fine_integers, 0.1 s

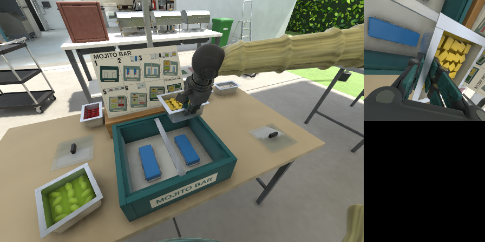R 614 -109 204, 42 11 -90, 86 26 43, 13. Base. Head -8 39. Camera 136 -13 537, 77 -11 -63, -14 -99 0
61357,-10869,20394,16814,22680,5045,1318,0,0,0,-1392,6806

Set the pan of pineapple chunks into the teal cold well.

59452,-5893,21172,16773,22514,5257,0,4,3,3,-1374,6810
